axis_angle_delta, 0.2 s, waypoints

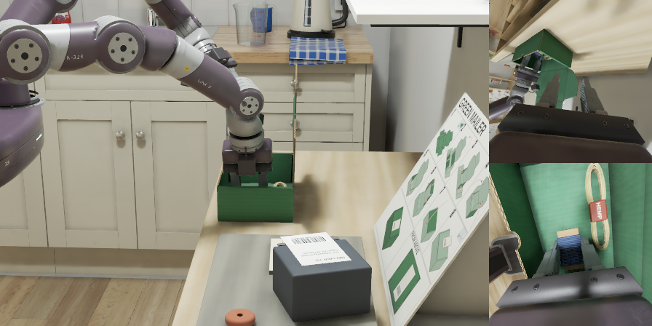R 548 160 824, 4 25 -97, 100 0 4, 41. L 496 434 967, 56 -55 -62, 70 72 0, 40. Base. Camera 647 -1384 1380, -7 95 -30, 100 7 -1

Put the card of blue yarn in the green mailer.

right position: 0.0 0.0 -0.5; rotation: -0.24 -0.97 -0.08 0.3; gripper: 5.3
left position: 0.0 0.0 0.0
base: 0.0 0.0 0.0
